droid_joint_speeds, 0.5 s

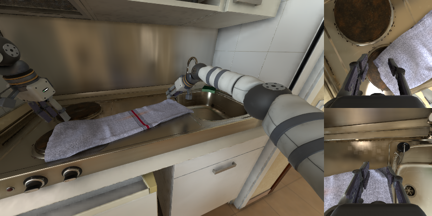R joints 120 31 78 38 -70 -48 0, 724 -303 957, 72 19 -67, 12 -98 -15, 45. L joints 128 20 81 39 -77 -87 -7, 615 219 973, 26 -9 -96, -42 -91 -3, 54. Torso joints 403. Camera 134 -30 1196, 84 -29 -45, -33 -94 0

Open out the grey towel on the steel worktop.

[-0.08, -0.02, -0.02, -0.03, 0.04, 0.07, -0.02, 0.62, -0.07, -0.03, -0.05, 0.00, 0.00, 0.06, 0.01, 0.55, 0.000]
